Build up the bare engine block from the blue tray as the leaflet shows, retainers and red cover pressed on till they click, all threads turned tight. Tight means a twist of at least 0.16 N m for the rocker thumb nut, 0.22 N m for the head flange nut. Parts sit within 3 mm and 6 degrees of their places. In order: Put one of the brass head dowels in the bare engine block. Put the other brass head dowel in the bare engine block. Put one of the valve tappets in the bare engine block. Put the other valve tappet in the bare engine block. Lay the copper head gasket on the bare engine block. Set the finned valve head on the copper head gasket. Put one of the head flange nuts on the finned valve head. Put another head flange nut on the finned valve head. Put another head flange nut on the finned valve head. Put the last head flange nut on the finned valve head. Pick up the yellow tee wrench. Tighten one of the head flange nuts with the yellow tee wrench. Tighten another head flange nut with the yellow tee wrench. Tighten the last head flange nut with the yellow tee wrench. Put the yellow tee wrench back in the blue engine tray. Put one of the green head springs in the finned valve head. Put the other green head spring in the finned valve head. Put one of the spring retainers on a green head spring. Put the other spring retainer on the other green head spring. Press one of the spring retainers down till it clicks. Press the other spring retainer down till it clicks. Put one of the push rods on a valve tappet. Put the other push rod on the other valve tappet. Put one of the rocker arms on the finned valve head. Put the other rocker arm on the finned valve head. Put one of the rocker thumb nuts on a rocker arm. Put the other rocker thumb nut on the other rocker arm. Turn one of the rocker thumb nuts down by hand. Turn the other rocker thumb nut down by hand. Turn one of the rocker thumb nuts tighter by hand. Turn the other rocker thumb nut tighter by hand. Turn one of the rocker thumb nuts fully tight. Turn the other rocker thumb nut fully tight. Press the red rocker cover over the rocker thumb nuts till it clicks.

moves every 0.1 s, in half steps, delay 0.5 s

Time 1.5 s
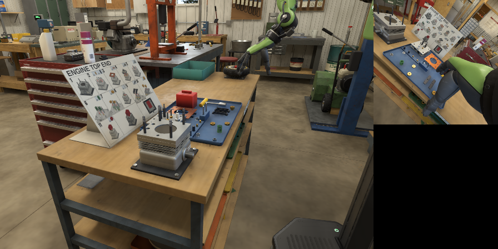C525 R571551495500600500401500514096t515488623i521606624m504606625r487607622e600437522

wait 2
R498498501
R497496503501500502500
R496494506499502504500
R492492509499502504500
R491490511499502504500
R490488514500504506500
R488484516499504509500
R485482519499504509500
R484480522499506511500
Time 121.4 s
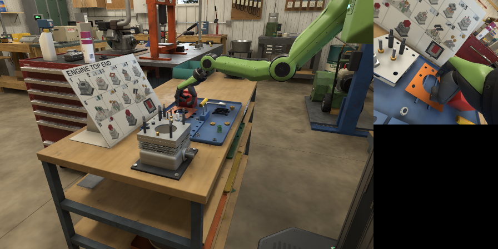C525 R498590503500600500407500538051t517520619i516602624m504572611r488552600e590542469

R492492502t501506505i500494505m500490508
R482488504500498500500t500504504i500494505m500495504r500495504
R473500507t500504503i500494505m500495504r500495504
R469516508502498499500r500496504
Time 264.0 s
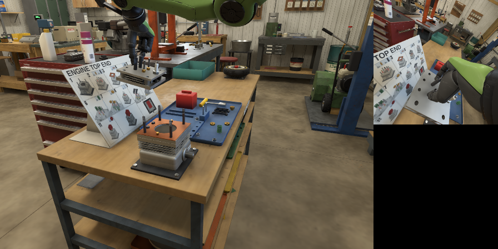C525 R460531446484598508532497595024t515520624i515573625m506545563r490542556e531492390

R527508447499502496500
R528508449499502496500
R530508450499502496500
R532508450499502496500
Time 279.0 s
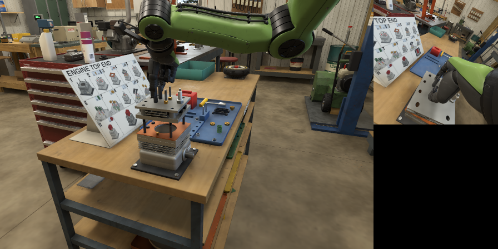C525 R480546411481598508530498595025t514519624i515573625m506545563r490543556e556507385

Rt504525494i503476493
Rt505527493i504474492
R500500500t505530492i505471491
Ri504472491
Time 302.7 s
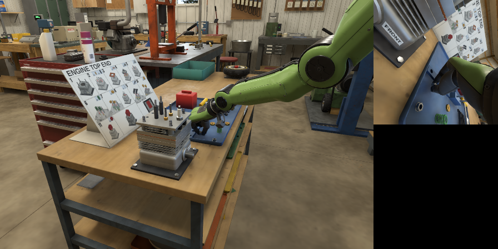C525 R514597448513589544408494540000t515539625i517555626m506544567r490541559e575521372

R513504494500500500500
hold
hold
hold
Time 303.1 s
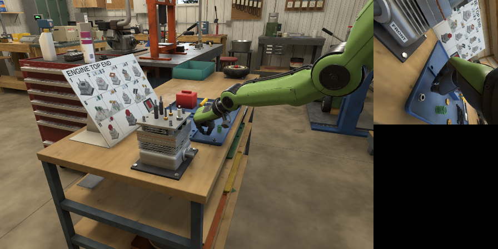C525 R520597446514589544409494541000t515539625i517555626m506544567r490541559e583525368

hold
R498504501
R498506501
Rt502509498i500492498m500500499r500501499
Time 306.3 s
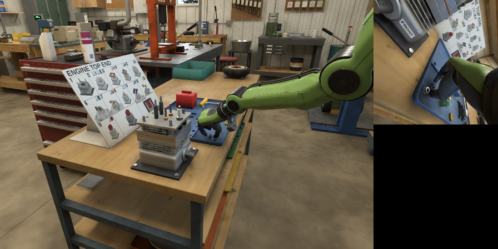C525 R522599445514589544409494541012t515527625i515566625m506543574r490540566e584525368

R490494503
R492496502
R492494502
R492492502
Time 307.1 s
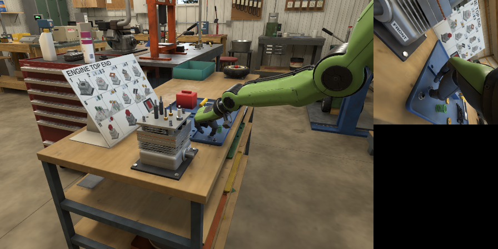C525 R519597447514589544409494541012t515527625i515566625m507543574r490540566e580524370

R510472497500502500500
R506482498
hold
R500500500
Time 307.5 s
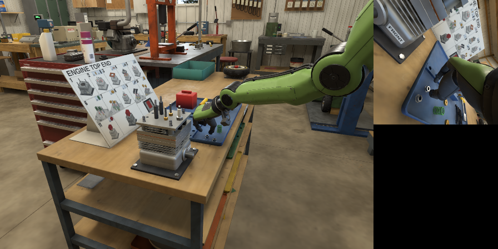C525 R518595447514589544409494541012t515527625i515566625m507543574r490540566e580524370

hold
hold
R505502496495508504500t500501500i500499500
R510506493490514507500t500506499i500495499m500500499r500500499
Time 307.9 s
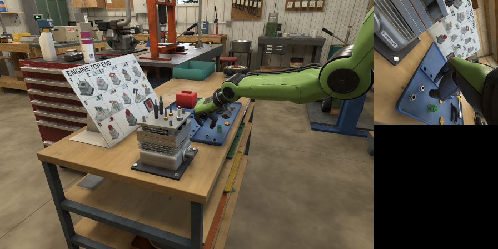C525 R519589447514589543409494542012t515527625i515566625m507543574r490540566e584525368

R512508490487520511500t500501500i500499500m499500500r500500501
R513510489485522513500r500500501
R513508489483524514500m500500501
R513508488483524512500
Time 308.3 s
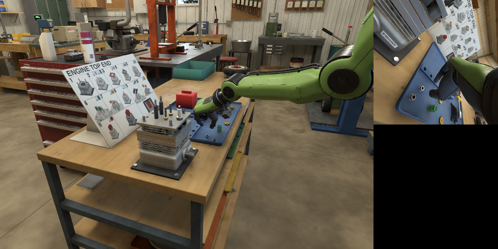C525 R519589447514589543409494542012t515527625i515566625m507543574r490540566e584525368

R513508488485524511500r500500499
R513508489485524513500
R513508489485524513500
R513508489487524511500
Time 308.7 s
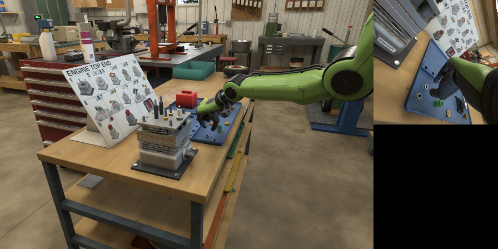C525 R521592444512594531418492556010t515529624i516565625m506543574r490540567e586526368

R510514491488518508500
R506520494492512507500
R503524497
R502524499
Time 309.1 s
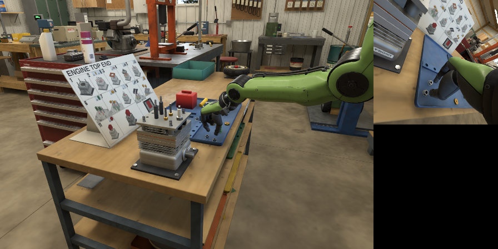C525 R524593441508598518430492571010t515529624i516565625m506543575r490540566e588526367

R500514500
hold
hold
hold
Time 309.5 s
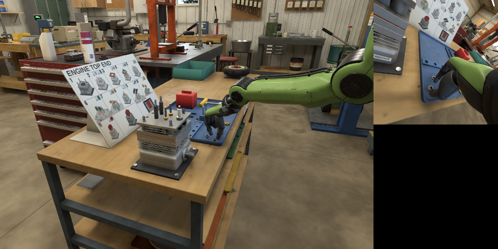C525 R526596439504599510439494579010t515529625i516565625m506543575r490540566e589526367

hold
R500502500t501505500i500495500
hold
R500500500t501506500i500495500
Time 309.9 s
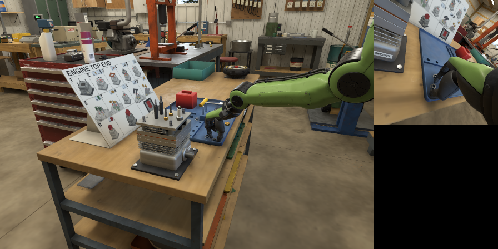C525 R526599439503599510439494579011t514529624i516565625m506543575r490540566e588526367

Rt501507499i501495500
Rt500506500i500495500
Rt500501500i500498500
Rt501506498i501495498m500500498r500500499
Rt501507497i501494497m500500497r500500497
Rt501508498i501492498m500500497
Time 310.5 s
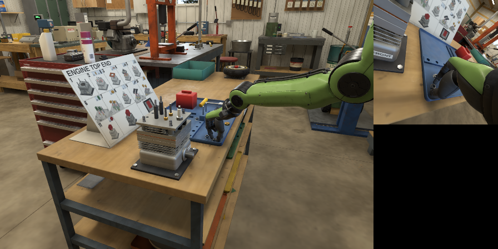C525 R526599439503599510439494579003t515533625i516560626m506543575r490540566e588526367

Rm500500497r500500497
Rm500500497r500500497
Rm500500497
hold
R500498500m500500497r500501498
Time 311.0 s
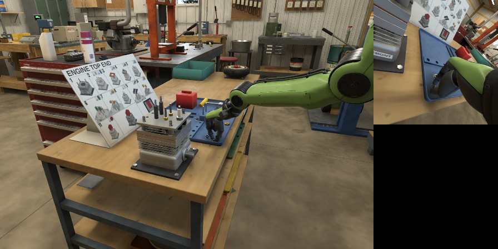C525 R526599439503599510439494579001t515535624i516558625m506543573r490540564e588526367

R502496499
hold
R500500500
Rt500503499m500501500
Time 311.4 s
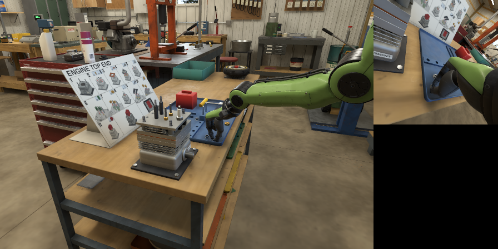C525 R526599439503599510439494579001t515535625i516557626m506544569r490540560e588526367

hold
hold
R500494500500502500500
R500486500497502499500
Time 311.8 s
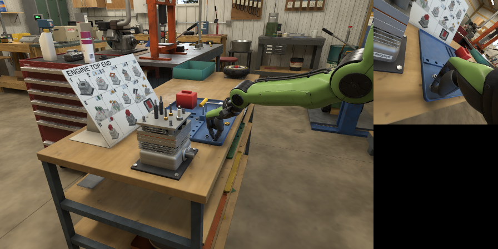C525 R526598439503599510439494579000t516540623i517553625m507544566r490541559e589526367

R499480503495504497500t500500501i500500501m500499508r500499507
R498476501492506494500t499501501i500498501
R498476501491508492500t499502501
R498478501492508494500t500502499
R500486500494506496500t501507498i501492498m500500498r500500499
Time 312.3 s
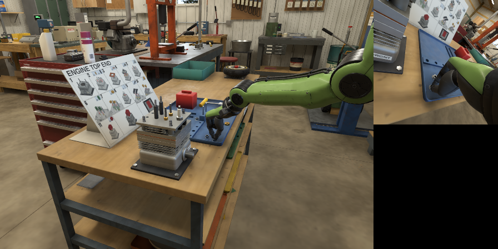C525 R526597439504600509440495580000t515540623i517553625m507544566r490541559e589526367

Rm500500497r500500497
R500500500500500500500t501505499i501494498m500500497
Rt500505499i500498499m500500497r500500497
Rt500504499i501500500m500500499r500500499
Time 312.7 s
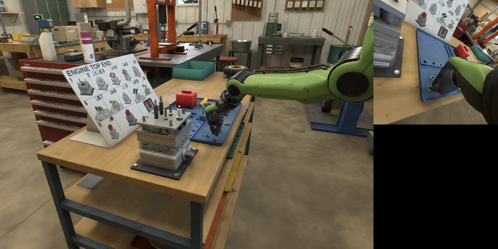C525 R526593439508600504443501582000t515540625i516553626m507543574r490540566e588526368

R500500500t500503499i500501500m500500501r500500502
Ri500502500m500500503r500500503
Rt500504499r500500503
Ri500501500m500500502
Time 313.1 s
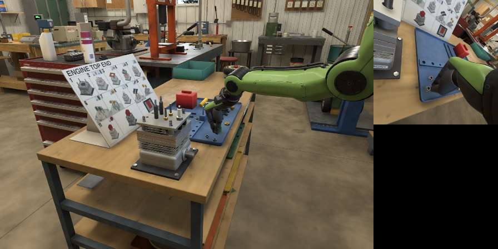C525 R526591439509600502445503583000t515539625i517550625m507543570r490540562e587525368

hold
hold
Rt500503499m500500501
hold
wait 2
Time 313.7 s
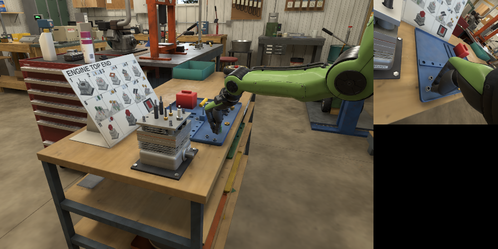C525 R526591439509600502445503583000t515539625i517550625m507543574r490540565e587525368

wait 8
Ri500502500
hold
hold
Rt500502499i499504501
Rt500490502i499518504m499501512
Rt500474503i499536503m498510532
Rt501462501i503543500m499539546r500500501
Rt501462497i505534497m501559536
Rt500472495i506517497m502550516
Ri505512497
Rt500494498m500508499
hold
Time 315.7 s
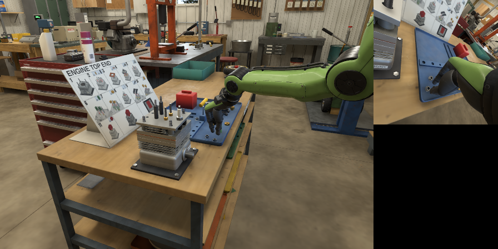C525 R526591439509600502445503583026t514521628i516576629m505548599r490540565e587525368

Rt500509502i500490501m500492500
Rt500517502m500488500
Rt500516501i500488500m500488500
Rt500511500i500490500m500488500
